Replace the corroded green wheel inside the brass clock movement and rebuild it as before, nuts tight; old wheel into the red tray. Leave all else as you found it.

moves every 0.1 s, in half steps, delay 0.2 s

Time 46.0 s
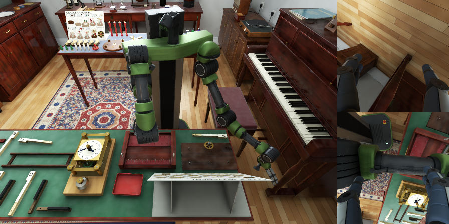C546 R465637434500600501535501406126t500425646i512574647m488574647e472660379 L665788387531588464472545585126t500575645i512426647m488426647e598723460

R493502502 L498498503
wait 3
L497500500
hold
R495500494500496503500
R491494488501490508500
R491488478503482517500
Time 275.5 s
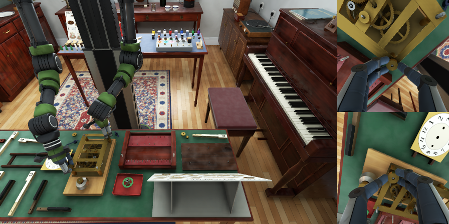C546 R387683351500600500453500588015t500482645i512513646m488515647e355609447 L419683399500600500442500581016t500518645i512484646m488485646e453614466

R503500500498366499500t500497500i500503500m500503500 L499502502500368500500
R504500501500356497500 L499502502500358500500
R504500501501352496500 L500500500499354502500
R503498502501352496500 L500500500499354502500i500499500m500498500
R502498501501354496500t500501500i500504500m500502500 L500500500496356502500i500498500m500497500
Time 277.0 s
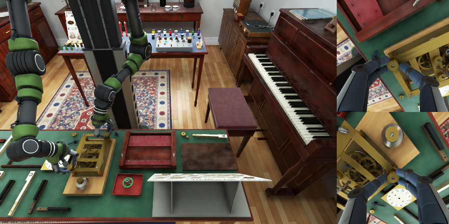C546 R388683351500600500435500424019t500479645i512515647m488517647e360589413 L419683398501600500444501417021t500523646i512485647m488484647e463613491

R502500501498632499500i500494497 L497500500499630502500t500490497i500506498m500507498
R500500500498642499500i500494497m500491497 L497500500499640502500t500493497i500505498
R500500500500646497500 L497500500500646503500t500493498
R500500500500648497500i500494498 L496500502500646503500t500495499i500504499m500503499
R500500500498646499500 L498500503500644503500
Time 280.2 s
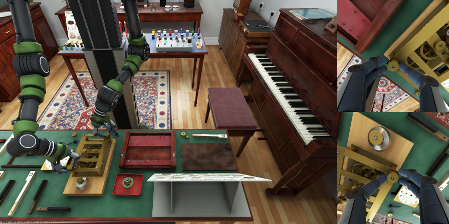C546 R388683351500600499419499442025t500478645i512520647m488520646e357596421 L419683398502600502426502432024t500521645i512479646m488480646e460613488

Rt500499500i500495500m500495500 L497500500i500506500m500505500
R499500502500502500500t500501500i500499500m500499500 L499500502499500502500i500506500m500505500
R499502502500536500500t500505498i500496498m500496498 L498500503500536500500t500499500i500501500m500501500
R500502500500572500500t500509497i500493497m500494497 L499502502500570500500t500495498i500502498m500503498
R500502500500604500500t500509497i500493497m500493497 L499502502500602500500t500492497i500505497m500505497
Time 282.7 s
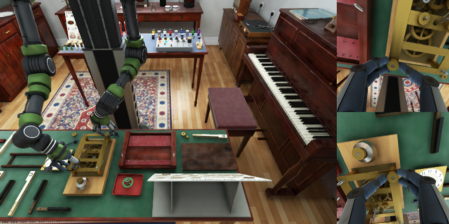C546 R388683351498600500400498495023t500478645i512517646m488519647e354604433 L419683398502600501402502483021t500521645i512483646m488483646e458614482

R502498504501380498500t500503500i500497500m500496500 L498498499496382502500t500501500i500504500m500504500
R500498503503416500500 L497498498496418502500
R500500503503452500500t500501500m500495500 L496500499496454502500
R500500503501482498500t500498500i500501500m500495500 Li500505500m500504500
R500500503500502500500m500495500 L497500500497500500500i500501500m500501500
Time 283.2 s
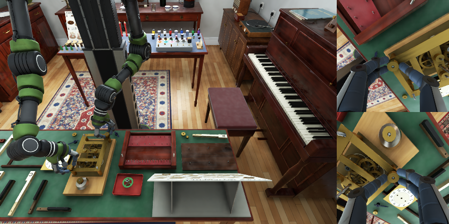C546 R388683351500600499435499424019t500480645i512517647m488517647e359591415 L419683398501600501444501417021t500522645i512484646m488484646e462613490

R499502502500536500500t500503499i500497499m500497499 L498500503500536500500t500497500i500503499m500503499
R500502500500572500500t500507498i500494498m500495497 L498502503500570500500t500493499i500505498m500506498
R500502500500604500500t500510497i500491497m500493496 L499502502500602500500t500491497i500507497m500508497
R502502501500626500500i500493498m500493497 L497500500499624502500t500494498i500505498m500505498
R502500501498638499500 L496500502499636502500i500505499
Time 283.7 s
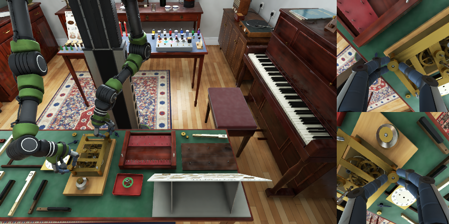C546 R388683351500600500423500436018t500481645i512516646m488515647e359591416 L419683398501600501431501428017t500520645i512486646m488486646e462613490

R502500501500644497500 L496500502500644503500t500494499i500505499m500505499
R500500500500648497500 L496500502500646503500t500495499i500504499m500504499
R500500500500648497500 L499500502500646503500i500505498
R500500500497644498500t500505499i500497499m500496499 L499500502500642503500
R500500500497636498500t500506499i500496499m500495499 L500500503502634501500t500495498i500507498m500505498
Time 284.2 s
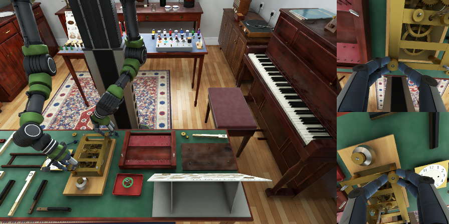C546 R388683351499600501404499526017t500481644i512515646m488515646e354604435 L419683398501600499401501513015t500519645i512486647m488486646e457614480

R500500500496620499500t500507498i500495499 L499500504502620501500t500496499i500505499m500504499
R503500500497582498500i500496499 L499500504503582500500t500495498i500506498m500505498
R502500501498536499500t500505498i500497499m500496498 L498500503503536500500t500497499i500504499m500503499
R502500501498478499500t500501500i500499500m500499500 L498500503503476500500t500499500i500501500m500501500
R500500503500430500500t500498501i500500499m500501500 L499500502500430500500t500501500i500499500m500499500
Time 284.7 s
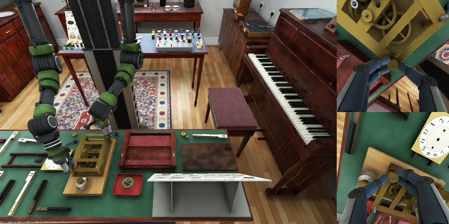C546 R388683351500600500452499588017t500481645i512516646m488515647e355609446 L419683398500600499441500580015t500519645i512486647m488486646e453614467

R500500503500396500500t500497501i500502500m500502500 L499500502500396500500t500503500i500498499m500498499
R502500501498372499500t500497500 L499502502500374500500t500503500i500497499m500498499
R502500501500360497500i500502500 L499502502500362500500
R503500500500354497500 L499502502499356502500i500499500
R503500500500352497500 L500500500499354502500t500498500
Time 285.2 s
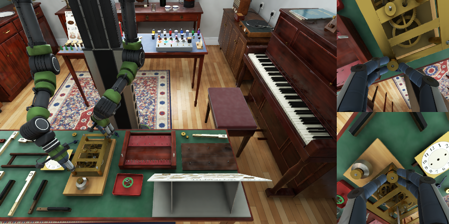C546 R387683351498600501414498551022t500478645i512517646m488517647e354608443 L419683398501600500408501539021t500522645i512483646m488483646e455614472

R502500501500352497500i500502500m500503500 L500500500498352503500i500497500m500497500
R502498501500358497500t500501500 L498498499496358502500t500499500
R502498504501368498500i500502500 L497500500496368502500i500497500
R502498504501384498500t500504501i500496501m500495500 L497498500496386502500t500501501i500504501m500503501
R502498504503420500500 L496498499496422502500i500504501
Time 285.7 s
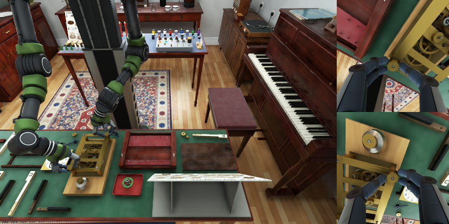C546 R387683351499600499411499455024t500478645i512519646m488520647e356598425 L419683398502600502417502445024t500521645i512481646m488481646e460613487

R500500503501456498500t500504500i500496500 L496500499496456502500t500501500i500505500
Rt500506500i500494500m500494500 Li500506500m500505500
R500500503500504500500t500502499i500498499m500498499 L499500502499504502500i500501500m500503500
R500502500500540500500t500505498i500495498m500495498 L499500502500540500500t500496499i500503499m500503499
R500502500500576500500t500509496i500493497m500493497 L499502502500574500500t500492498i500506497m500505497
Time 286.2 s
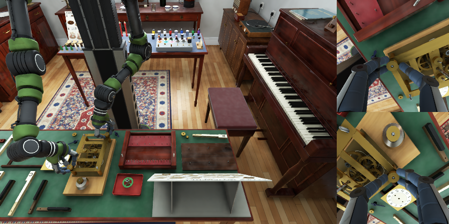C546 R388683351500600500439500421017t500482646i512516647m488516648e360589413 L419683398500600500448500415021t500522645i512484647m488483647e463613490

R500502500500608500500t500510496i500491497m500491497 L499502502500606500500t500490497i500508497m500507497
R500500500500628500500t500507498i500495499m500494498 L497500500499626502500
R500500500500638497500m500494498 L496500502499638502500t500492497m500506498
R500500500500644497500t500508497i500495498m500493497 L496500502500644503500
R500500500500646497500t500510496i500494497 L498500503500646503500
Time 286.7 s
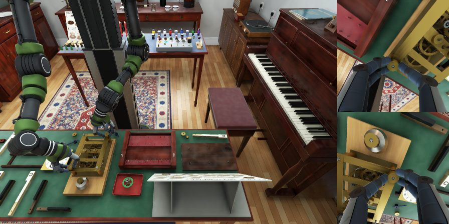C546 R388683351499600500405499469015t500482645i512514647m488515647e356598423 L419683398502600500410502457015t500519644i512487646m488486646e460613488

R500500500498648499500 L498500503500646503500
R500500500498642499500i500494498 L499500504500640503500
R500500500496634499500 L499500504502630501500
R500500500496616499500t500507498i500496499m500495499 L499500504502614501500t500495499i500504499m500504499
R500498500496578499500t500502500i500499500m500498500 L499500504503578500500t500498500i500501500m500501500
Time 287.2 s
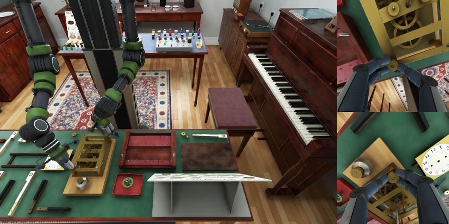C546 R388683351499600501422498563015t500482645i512514646m488515646e354607442 L419683398500600499414501552015t500519644i512487646m488486646e456614474

Rt500499500i500501500m500501500 Lt500501500i500499500m500499500
R500500500498516499500t500498500i500502500m500502500 Lt500503500i500498500m500498500
Rt500496499i500503499m500503499
Rt500497500
Rt500499500 Lt500499499i500500499m500499499
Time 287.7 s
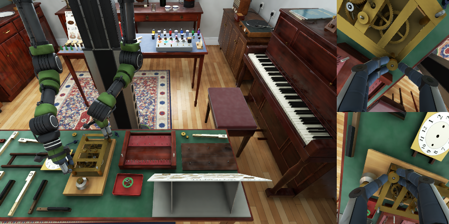C546 R388683350500600500456500590019t500481645i512516647m488518647e355609447 L419683398500600500444500583019t500520644i512484647m488484647e453614466

Lt500497500
hold
R500500503500492500500i500502500m500501500 L500500500500492500500
R502500504500482500500t500499500 L500500500500482500500i500501500
R502500504500458500500m500501500 L500500500500458500500
R502502504500430500500i500502500 L499502502500432500500
R500502503500402500500 L499502502500402500500
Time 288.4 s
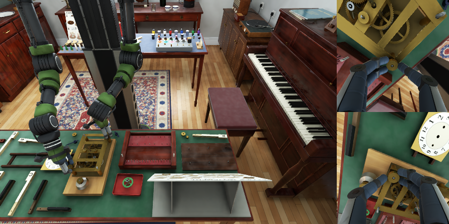C546 R388683350500600500453500588023t500479645i512519646m488520646e355609447 L419683398500600500441500581019t500519645i512483646m488483646e453614466

R502502501500378500500 L500502500499380502500
R502500501498364499500 L500502500499366502500t500499499
R503500500500354497500 L500500500499360502500
R503498500500352497500 L500500500499356502500m500501500
R503498500500352497500 L500500500499356502500
